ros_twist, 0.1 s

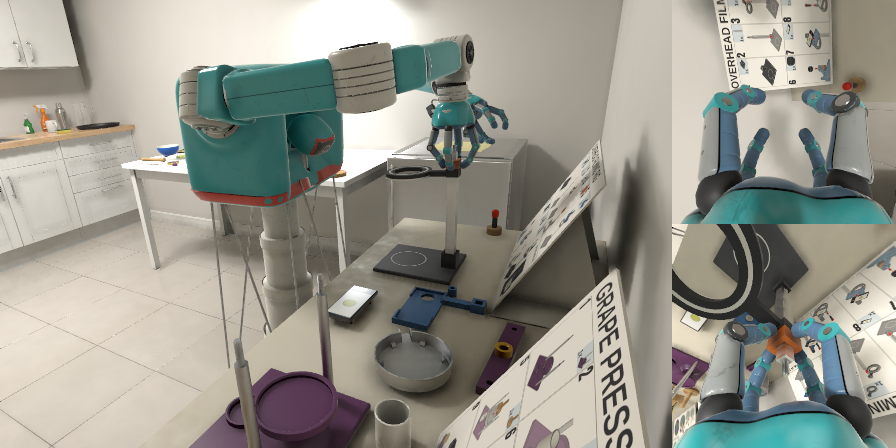R 457 -26 250, 5 -2 -100, 99 -10 5, 27, tips 0 -20 122, 20 0 122, 0 20 122, -19 0 122. L 514 266 272, 65 -48 -59, -76 -49 -43, 56, tips 0 34 123, 35 0 123, 0 -35 123, -35 0 123. Base. Camera 579 -917 441, -39 86 -34, 92 39 -6

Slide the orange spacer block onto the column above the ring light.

right_twist: {linear: {x: 0.000, y: 0.000, z: 0.000}, angular: {x: 0.00, y: 0.00, z: 0.00}}
right_gripper: {position: 0.037}
right_thumb: {thumb_x: 0.000, thumb_y: 0.000, thumb_z: 0.000}
right_index: {index_x: 0.000, index_y: 0.000, index_z: 0.000}
right_middle: {middle_x: 0.000, middle_y: 0.000, middle_z: 0.000}
right_ring: {ring_x: 0.000, ring_y: 0.000, ring_z: 0.000}
left_twist: {linear: {x: 0.000, y: 0.000, z: 0.000}, angular: {x: 0.00, y: 0.00, z: 0.00}}
left_gripper: {position: 0.056}
left_thumb: {thumb_x: 0.000, thumb_y: 0.000, thumb_z: 0.000}
left_index: {index_x: 0.000, index_y: 0.000, index_z: 0.000}
left_middle: {middle_x: 0.000, middle_y: 0.000, middle_z: 0.000}
left_ring: {ring_x: 0.000, ring_y: 0.000, ring_z: 0.000}
cmd_vel: {linear: {x: 0.000, y: 0.000}, angular: {z: 0.00}}
